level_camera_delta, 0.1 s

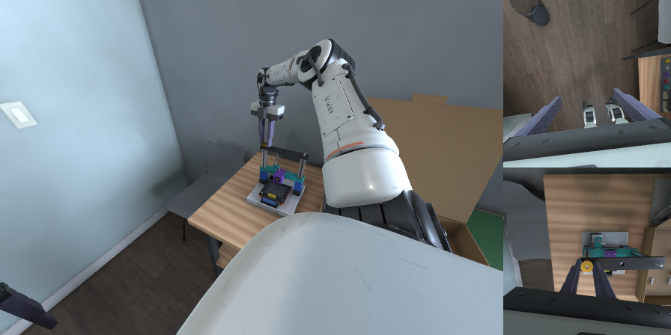R 62 331 677, 0 100 0, 79 0 -61, 28. L -402 400 32, 0 100 0, 50 0 87, 128. Base. Head -60 34. Camera 592, 0 57 82, 100 0 0

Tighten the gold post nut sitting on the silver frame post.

R500500500500500500490 L500500500 B500500500 E501500
